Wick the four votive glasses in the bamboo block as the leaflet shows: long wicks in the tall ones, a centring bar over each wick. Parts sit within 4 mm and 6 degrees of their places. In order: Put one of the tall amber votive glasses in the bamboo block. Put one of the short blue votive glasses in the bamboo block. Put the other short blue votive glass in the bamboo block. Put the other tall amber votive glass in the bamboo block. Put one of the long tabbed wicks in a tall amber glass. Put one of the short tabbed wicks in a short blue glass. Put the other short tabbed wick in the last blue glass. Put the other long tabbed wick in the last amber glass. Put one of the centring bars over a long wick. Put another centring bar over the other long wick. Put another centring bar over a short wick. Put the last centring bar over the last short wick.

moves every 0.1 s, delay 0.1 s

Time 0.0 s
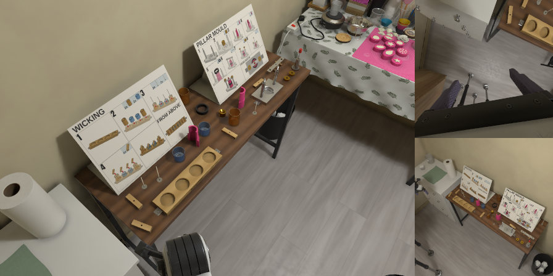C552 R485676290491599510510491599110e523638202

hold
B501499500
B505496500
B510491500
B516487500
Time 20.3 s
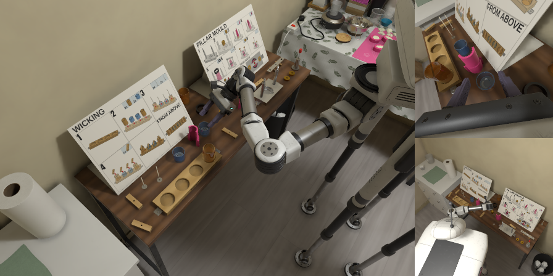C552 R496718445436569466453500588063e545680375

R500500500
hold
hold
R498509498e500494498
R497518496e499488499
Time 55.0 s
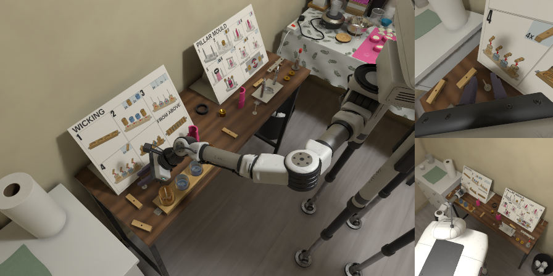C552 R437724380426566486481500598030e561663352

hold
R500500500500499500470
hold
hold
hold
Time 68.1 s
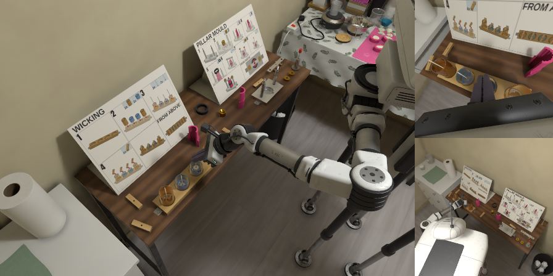C552 R485716395431572509514500599001e593653333

R500511500e499508499
R500509500e500506499
hold
hold
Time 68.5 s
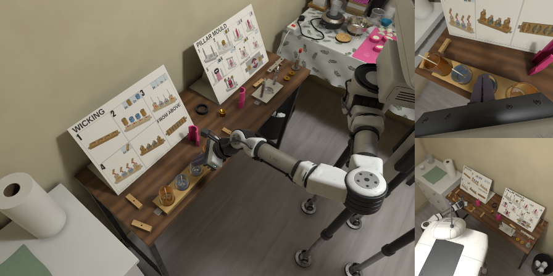C552 R485720396431572509514500599001e593656332

hold
R500501500500500500529
hold
hold
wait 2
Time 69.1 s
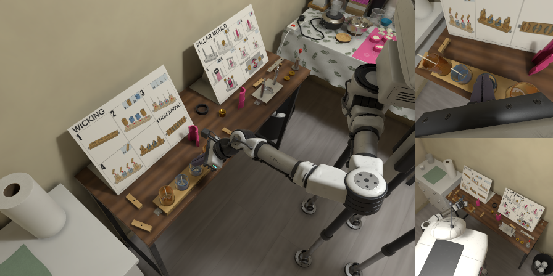C552 R486720396431572509514500599015e593656332

hold
R500498500
R500491500
R500481500
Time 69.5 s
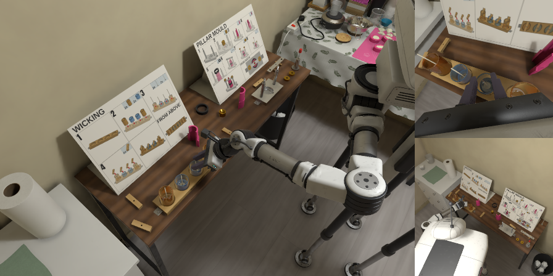C552 R485720396431572509514500599030e593655332

R500469501
R500459501e504471504
R501452504e506465505
R503449507501499501500e508465506
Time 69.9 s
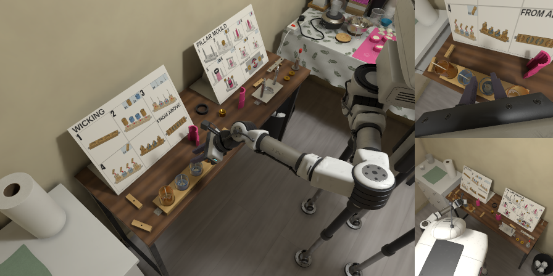C552 R486705396431572509514500599030e595643334

R505450513e506473506
R508454519500500501500e501491503
R510465526e496496502
R512476531500500501500
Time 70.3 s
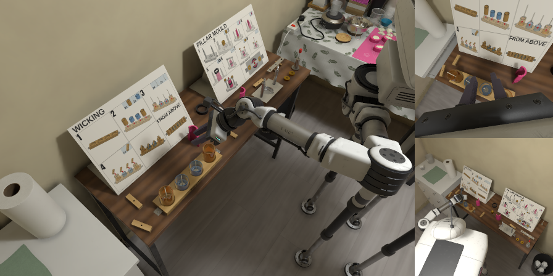C552 R489684402430571509513500599030e596636336

R516487539e484498506
R519495544500500501500e477508506
R519499547
R520500549500500501500
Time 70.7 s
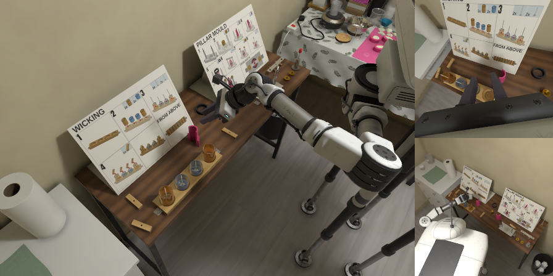C552 R496679419429570509513500599030e586636340

R522500550e466498520
R522500550501500501500e461506523
R521501550501500501500e460500529
R521500550500500501500e461493535
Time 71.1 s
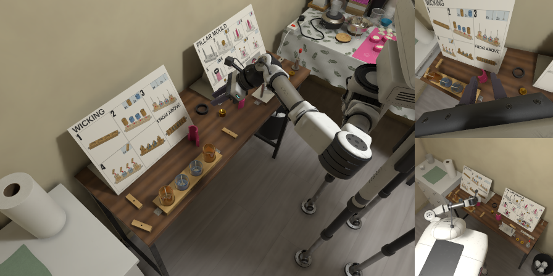C552 R505679441428569510513500599030e571635350

R521500550500500501500e458501540
R521500550500500501500e458504545
R521500550500500501500
R522500550500500501500
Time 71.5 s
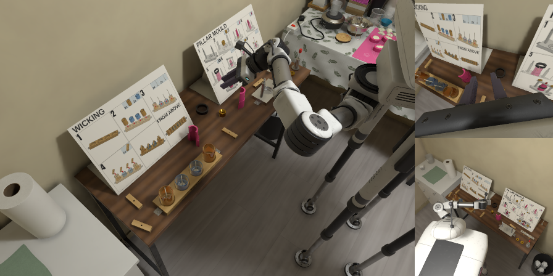C552 R515679462427568509513500599030e553634369

R522500550500500501500
R521500549500500501500
R521500549500500501500
R522499550500500501500
